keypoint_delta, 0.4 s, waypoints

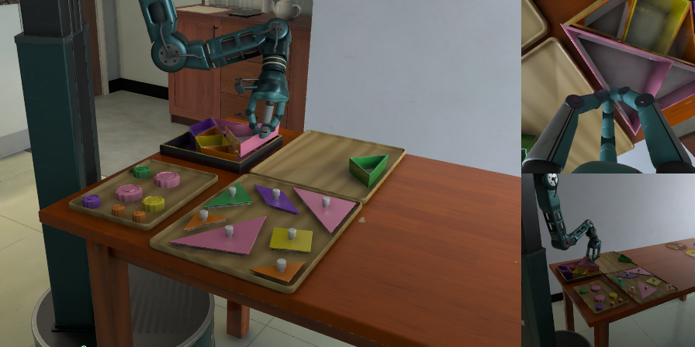R 22 458 1306, -13 99 4, -5 -5 100, 0, tips 0 -6 152, 9 5 152, -6 3 152. Base. Camera 530, 1 40 92, 100 -4 0

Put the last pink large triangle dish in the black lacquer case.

R498510499501501477499499523t500522486i473484479m526486479 B500500500
